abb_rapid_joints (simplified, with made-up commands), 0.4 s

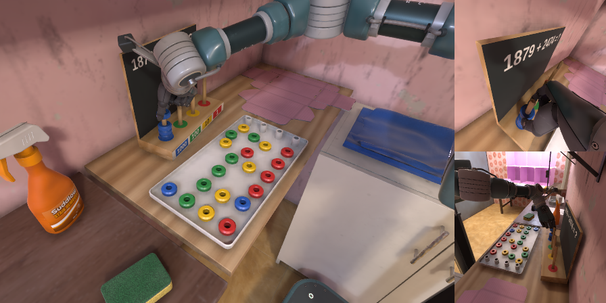R joints 90 -1 -104 73 -127 90 -37, 638 114 115, 31 20 -93, 54 -84 0, 18, tips 14 24 124, 15 68 125, 7 45 62, -10 43 56, -22 41 51. Torso joints 692. Camera 170 425 457, 48 -59 -65, -74 -67 6
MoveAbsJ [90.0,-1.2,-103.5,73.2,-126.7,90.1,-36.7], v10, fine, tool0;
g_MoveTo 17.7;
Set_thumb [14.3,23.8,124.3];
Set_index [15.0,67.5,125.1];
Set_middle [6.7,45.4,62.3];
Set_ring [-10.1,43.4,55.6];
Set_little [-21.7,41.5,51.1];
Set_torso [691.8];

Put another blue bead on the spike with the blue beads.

MoveAbsJ [88.0,-1.5,-104.2,72.3,-128.3,89.1,-36.1], v60, fine, tool0;
g_MoveTo 2.7;
Set_thumb [15.2,35.1,122.2];
Set_index [17.1,56.6,122.6];
Set_middle [6.8,45.5,62.2];
Set_ring [-10.3,43.7,55.4];
Set_little [-21.3,41.5,51.1];
Set_torso [687.9];
